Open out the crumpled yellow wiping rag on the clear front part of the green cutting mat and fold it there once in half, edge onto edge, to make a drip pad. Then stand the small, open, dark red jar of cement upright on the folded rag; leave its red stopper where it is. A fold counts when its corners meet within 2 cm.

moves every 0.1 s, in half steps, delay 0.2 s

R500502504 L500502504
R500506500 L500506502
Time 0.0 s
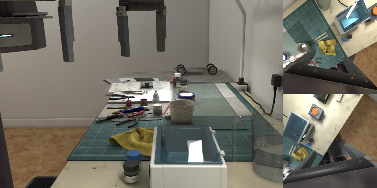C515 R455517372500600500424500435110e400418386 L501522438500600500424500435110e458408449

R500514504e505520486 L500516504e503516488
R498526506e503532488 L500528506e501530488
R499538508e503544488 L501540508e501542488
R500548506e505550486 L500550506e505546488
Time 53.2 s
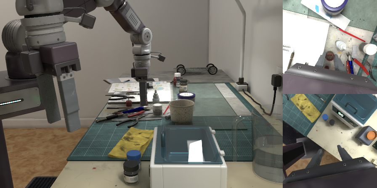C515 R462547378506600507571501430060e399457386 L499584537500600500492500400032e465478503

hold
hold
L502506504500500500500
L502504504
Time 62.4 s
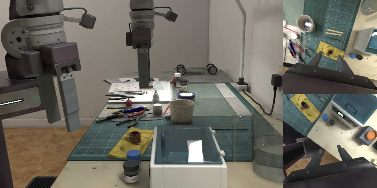C515 R462547378506600507571501430060e399457386 L501545447500600500492500400059e448442453

hold
hold
hold
hold
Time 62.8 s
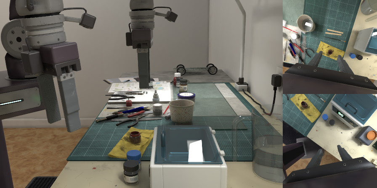C515 R462547378506600507571501430060e399457386 L501545447500600500492500400059e448442453

hold
hold
hold
hold
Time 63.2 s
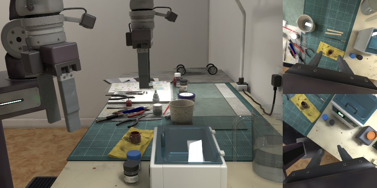C515 R462547378506600507571501430060e399457386 L501545447500600500492500400059e448442453

hold
hold
hold
hold
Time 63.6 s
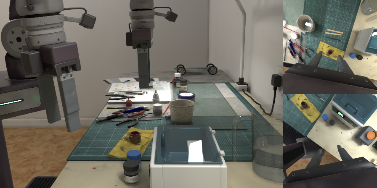C515 R462547378506600507571501430060e399457386 L501545447500600500492500400059e448442453

done
